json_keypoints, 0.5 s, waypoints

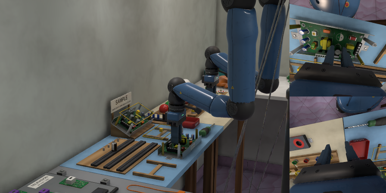R 370 -305 119, 0 0 -100, -9 100 0, 45. L 351 116 44, 0 0 -100, -9 100 0, 24. Base. Camera -392 1637 650, 49 -84 -24, -86 -50 -1
{"right": {"points": [370.1, -305.6, 239.3, 373.2, -337.7, 119.2, 367.1, -272.7, 119.4]}, "left": {"points": [350.8, 116.4, 164.2, 348.9, 138.5, 44.2, 352.9, 94.2, 44.3]}, "base": [0.0, 0.0, 0.000]}

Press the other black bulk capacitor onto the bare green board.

{"right": {"points": [370.0, -305.6, 239.1, 373.0, -337.7, 119.0, 367.0, -272.7, 119.2]}, "left": {"points": [354.9, 120.1, 189.2, 352.9, 142.0, 69.2, 357.0, 97.8, 69.2]}, "base": [0.0, 0.1, 0.000]}
